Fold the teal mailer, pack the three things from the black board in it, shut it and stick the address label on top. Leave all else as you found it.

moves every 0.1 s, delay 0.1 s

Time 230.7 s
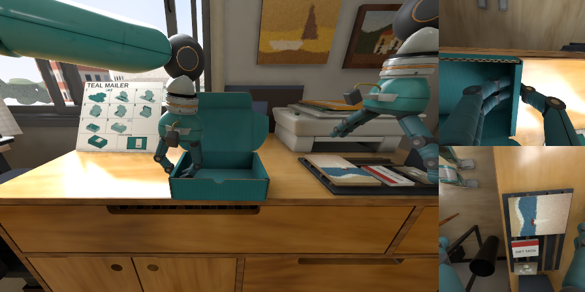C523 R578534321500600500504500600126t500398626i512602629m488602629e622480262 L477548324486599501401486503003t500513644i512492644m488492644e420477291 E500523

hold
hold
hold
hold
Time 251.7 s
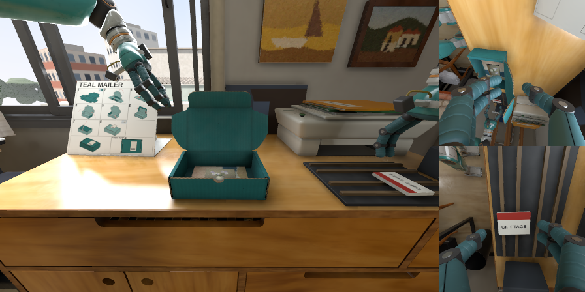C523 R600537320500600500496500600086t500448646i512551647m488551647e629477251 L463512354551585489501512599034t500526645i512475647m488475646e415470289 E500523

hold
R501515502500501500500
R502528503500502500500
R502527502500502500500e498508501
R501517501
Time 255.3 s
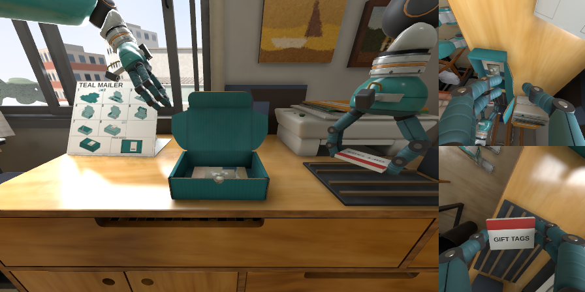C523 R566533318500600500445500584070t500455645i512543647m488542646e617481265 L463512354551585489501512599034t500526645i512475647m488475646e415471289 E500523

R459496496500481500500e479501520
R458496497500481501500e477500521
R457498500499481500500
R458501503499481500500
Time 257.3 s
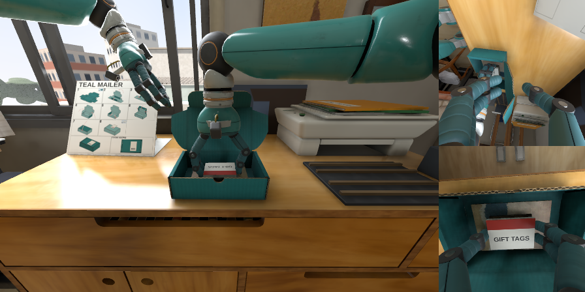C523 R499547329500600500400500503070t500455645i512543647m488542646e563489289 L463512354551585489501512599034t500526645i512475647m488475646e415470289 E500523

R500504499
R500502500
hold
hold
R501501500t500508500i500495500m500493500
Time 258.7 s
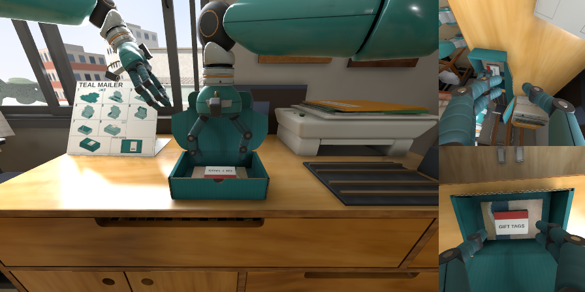C523 R499535329500600500400500503082t500450646i512548647m488549647e564482290 L463512354551585489501512599034t500526645i512475647m488475646e415470289 E500523

hold
R500500500
R503498499501498500500t500505500i500496500m500496500
R517488498502492502500t500513500i500488500m500488500
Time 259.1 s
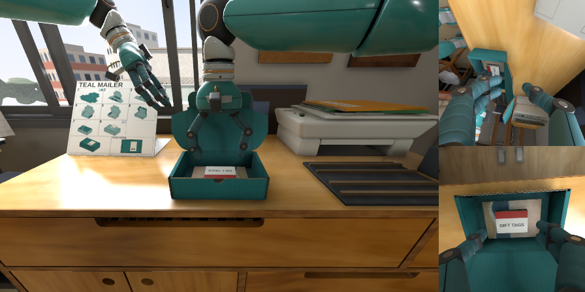C523 R499534328500600500400500502081t500450646i512548647m488548647e564482290 L463512354551585489501512599034t500526645i512475647m488475646e415470289 E500523

R532478497503485505500m500488500
R536477496504477508500i500488500m500488500
R533479495506470510500t500509500i500488500m500488500
R530480496506468511500t500511500i500488500m500488500
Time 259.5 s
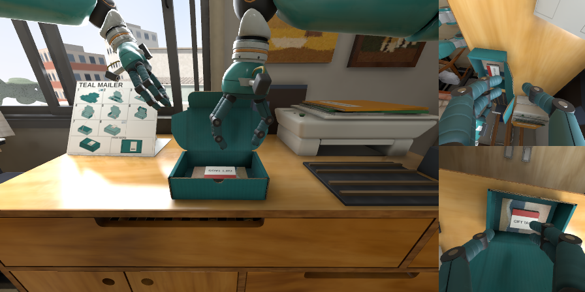C523 R513525327488599506405490469054t500463646i512534647m488534647e584480287 L463512354551585489501512599034t500526645i512475647m488475646e415471289 E500523

R530480497506468511500t500505500i500499500m500498500
R530480499506468510500t500509498i500493499m500493499 L501501499
R530481503507468510500t500503500i500496500m500497500 L502502498
R525486513507467511500t500509498i500492499m500493499 L502503498501500500500
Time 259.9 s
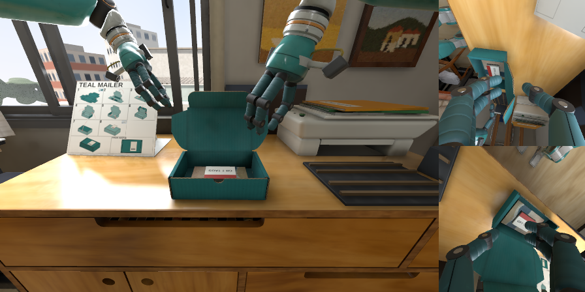C523 R526516327469595507433483428037t500473645i512527646m488527646e602479279 L464513353551585489502512599034t500526645i512475647m488475646e414471288 E500523

R519491524507467511500t500517494i500486496m500486496 L502503499
R513496532507467511500t500503499i500497499m500497499 L502503499
R510499536507468510500t500495502i500503501m500503501 L502502499
R508499537506474508500 L501502498e496498499
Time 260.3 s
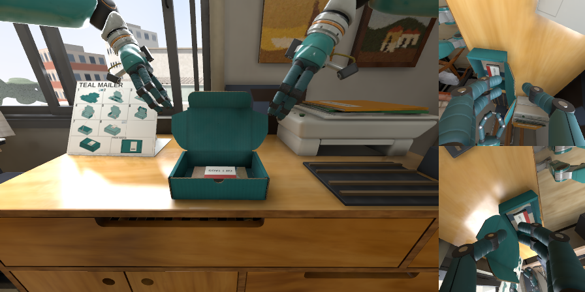C523 R533513339453588498477485404024t500479643i512520645m488520645e599480280 L464514353551585490501511599034t500526645i512475647m488475646e413472288 E500523

R508498537505480506500 L501502498
R507499529504487504500 L501501499
R504500516502494502500i500501500
R502500507
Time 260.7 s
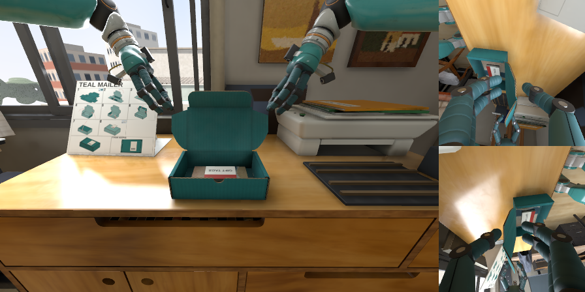C523 R535513351448585491499489401034t500474645i512524647m488525646e588477286 L465514352551585490501511599034t500526645i512475647m488475646e412471288 E500523

hold
hold
hold
R493512498500503499500t500504500i500496500m500496500 L507511498t500496500i500504500m500504500
R487522496500505499500t500505500i500495500 L513522496501499500500t500495500i500505500m500505500
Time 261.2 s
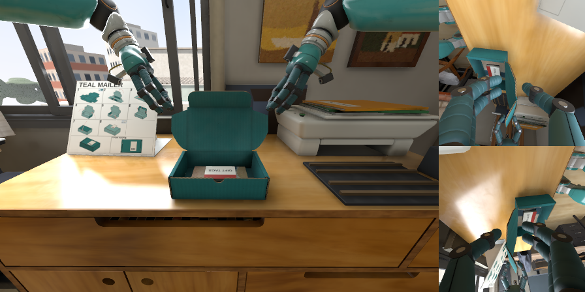C523 R535513352448585492498489401034t500474645i512525647m488525646e588478286 L465515352551585490501511599034t500526645i512475647m488475646e412472288 E500523

R486523497t500505500m500495500e502512497 L514523496
R489516499t500505500i500495500m500495500 L510516498t500495500i500505500m500505500
R493511500t500505500i500495500m500495500 L507511499t500495500i500505500m500505500
R496509499t500505500i500495500m500495500 L505509499i500505500m500505500
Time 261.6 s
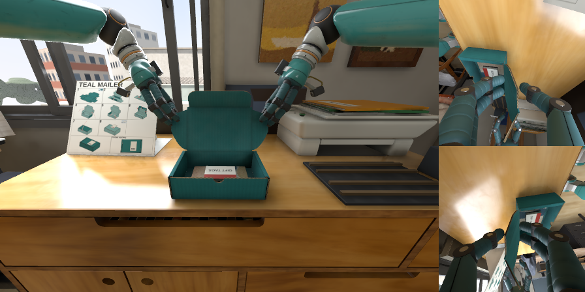C523 R530522351449586494494489401022t500480645i512519647m488519646e588482285 L470523351551585491501510599022t500520645i512481647m488481646e412477287 E500523

Rt500505500i500495500m500495500 Lt500495500i500505500m500505500
R499501499500502500500t500505500i500495500m500495500 L500501499500498500500t500495500i500505500m500505500
R499499495501514498500t500505500i500495500m500495500 L500498495500486501500i500505500m500505500
R498498490501526497500t500505500i500495500m500495500 L500497490500474503500t500495500i500505500m500505500
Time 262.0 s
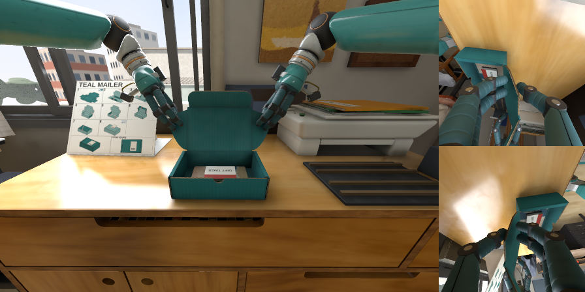C523 R529523350449586496490489401011t500486645i512513647m488514646e591483284 L471525351551586493497510599011t500514645i512487647m488487647e409478286 E500523

R497496486502533497500t500505500i500495500m500495500 L502496485501467503500t500495500i500505500m500505500e462494481
R496496484502536497500t500499500i500495500m500495500 L504496483502464503500i500505500m500505500
R494497483502536497500i500495500m500499500 L506496483502463502500t500501500i500505500m500501500
R492498484503536498500t500503499i500499500m500498499 L508498483502464501500t500498499i500501500m500502499
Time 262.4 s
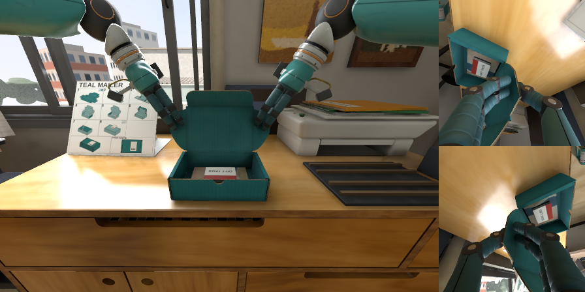C523 R528522345458588522444494417005t500487646i512508647m488510647e602485277 L472523345543588520449506586004t500512646i512492647m488490647e395475279 E500523

R491499484504536498500t500518493i500492496m500491496 L510499482502464501500t500485493i500508496m500511495e497509497
R489500483504538498500t500529485i500484491m500482491 L511501481503462501500t500472485i500516491m500519491e508521503
R487501483505540499500t500533480i500480488m500476488 L513503482504459501500t500467480i500521488m500524488e517519509
R486502484508539500500t500529481m500477488 L513504483507460500500t500471482i500518490
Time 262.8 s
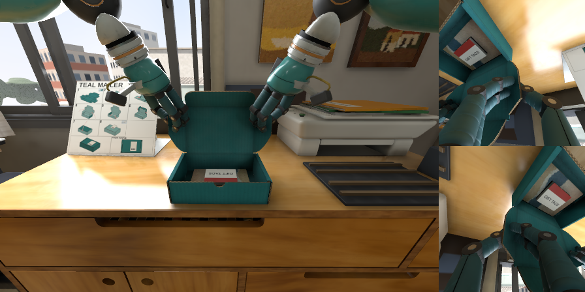C523 R524522338480587545409499459000t500491645i512504645m488508646e601485278 L475523338524587543411501546000t500509645i512497645m488492646e397479279 E500523

R486504485511537502500i500481489 L514506484510462499500
R487506487514533503500t500528482m500480489 L512508486512465497500i500518489
R489508488517526503500 L510510487516473497500i500519489m500520489
R493512486521514502500m500481490 L505515486521486498500
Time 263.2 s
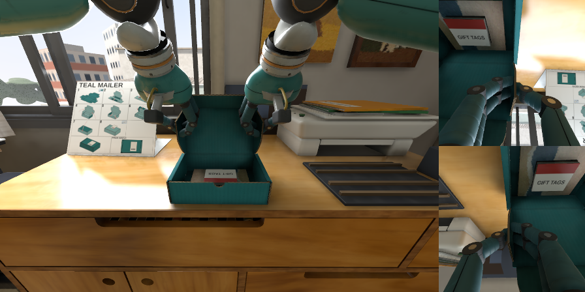C523 R521523333503579561400499505000t500492644i512504645m488506645e592490282 L479523333500579561400501499000t500509644i512496645m488494646e406484283 E500523

R496516484525504500500 L502518485525496499500
R497518485526500499500 L501521485526500500500
R497520487526499499500t500528483i500479488 L501522487526500500500
R498521489527499499500 L500523489526500500500i500521488m500518490
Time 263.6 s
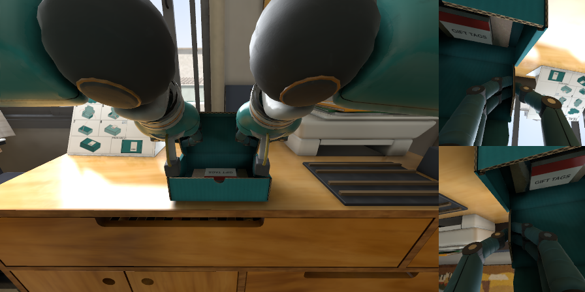C523 R520528327511549587402492516000t500492644i512505645m488506645e589502278 L480529326494548587401508488000t500509644i512495645m488494645e409498281 E500523

R499519491522496497500e499515493 L499521492522504503500e503518493
R503512495512488490500 L496514496512511511500
R505504500503485485500i500478487m500483491 L494506500503514515500
R503502501499491490500 L496503501499509510500
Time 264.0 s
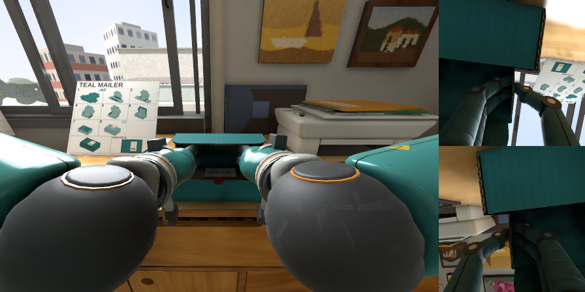C523 R520533323505524597400494506000t500492644i512505646m488506645e591504276 L479534323499524597400505498000t500508644i512495645m488495645e408501279 E500523

R501502501
Li500523486m500518491
Ri500477486
Rt500517491i500485492m500489495 Lt500477487i500518490m500514493
Rt500503499i500497499m500498499 Lt500482490i500514492m500510495
Rt500499500i500501500m500501500 Lt500485493i500512494m500507497
Rt500498500i500502500m500502500 Lt500488495i500510495m500505498
Rt500497500i500503500m500503500 Lt500489496i500509496m500504499
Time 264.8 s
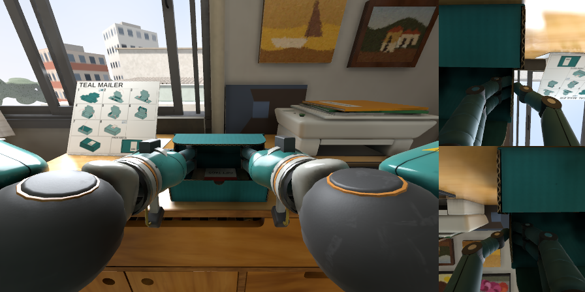C523 R521533323499524597400502498000t500490645i512507646m488507646e594501276 L478534323505524597400498506000t500508644i512494646m488494645e405498278 E500523

Rt500494500i500508500m500507500 L499503502t500490496i500510495
R500500501500500499500t500485500i500515500m500514501 Lt500491496m500503499
Rt500489500m500513501 Lt500492497
Ri500509501 Li500510495m500503499
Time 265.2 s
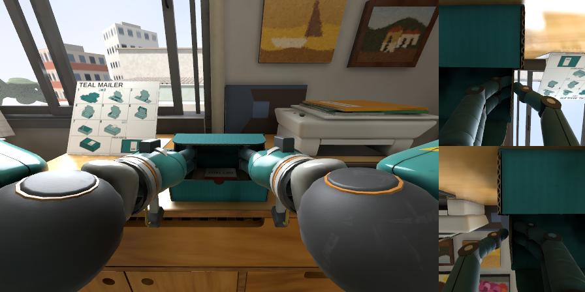C523 R521533323499524597400503498013t500483645i512514646m488513646e594501276 L478534323506524597400498506000t500509645i512494646m488493646e405498278 E500523

Lt500493497
Rm500502500 Li500509495m500502499
Ri500501500
hold
R500501498 Lt500493497
R499500491
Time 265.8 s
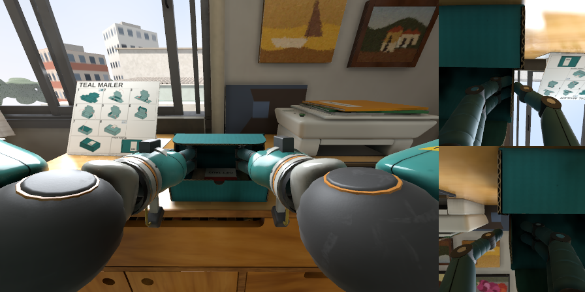C523 R521533323499524597400504498029t500476645i512523647m488523646e594501276 L478534323506524597400498506000t500509645i512494645m488493646e405498278 E500523

R498499479
R499498470
R500499466
R503499470
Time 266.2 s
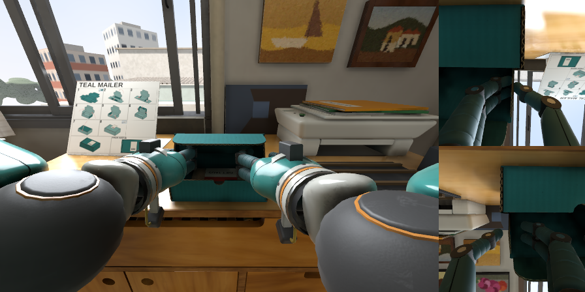C523 R520533315499524597400504498030t500476645i512523647m488523646e593504275 L478534323506524597400498506000t500509645i512494645m488493646e405498278 E500523

R511499479
R520499490501500500500
R532500498503500500500
R534493508501503505500
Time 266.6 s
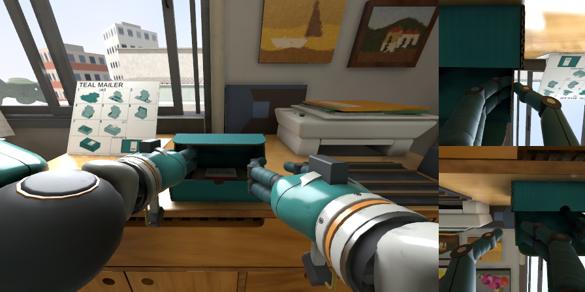C523 R525532306499524597400504498030t500476645i512523647m488523646e596506272 L478534323506524597400498506000t500509645i512494645m488493646e405498278 E500523

R520476523493509518500
R505462534487513529500e508476506
R497457536485515532500e500477511 Lm500501500
R491457529485515533500e491484513
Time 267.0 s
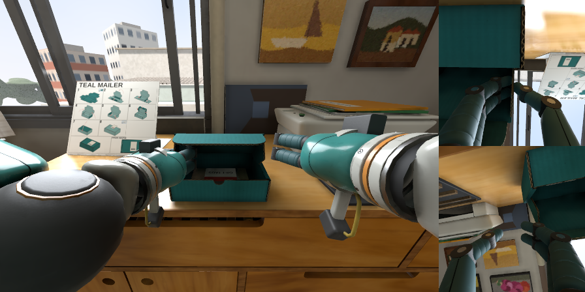C523 R534521316504535594404475513030t500476645i512523647m488523646e606495271 L478534323506524597400498506000t500509645i512494645m488493646e405498278 E500523

R480460515485515533500
R469467503485515533500
R463478496485515532500e457511519
R462489494485515532500e464500517
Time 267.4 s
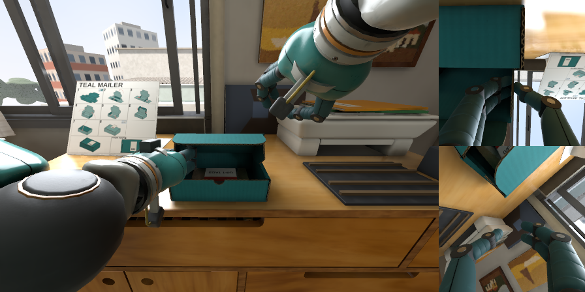C523 R526507321502554584428442539030t500476645i512523647m488523646e597495277 L478534323505524597400497506000t500509645i512494645m488492646e405498278 E500523

R462499493485515533500e475490514
R463506493485515533500e485488511
R463509493485515533500e490490507
R468511494487513528500e492500502
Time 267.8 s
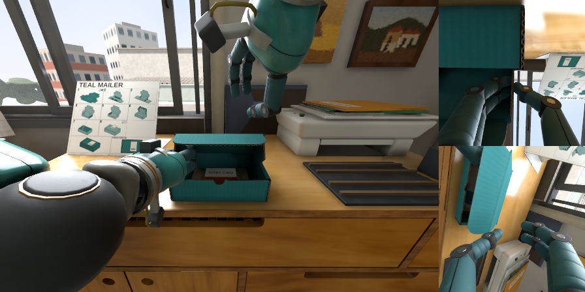C523 R509505318488570570473430566030t500476645i512523647m488523646e585493283 L478534323505524597400498506000t500509645i512493645m488492646e405498278 E500523

R481512496492508517500e496509498
R492513498496504508500
R499513500499501503500
R500511501
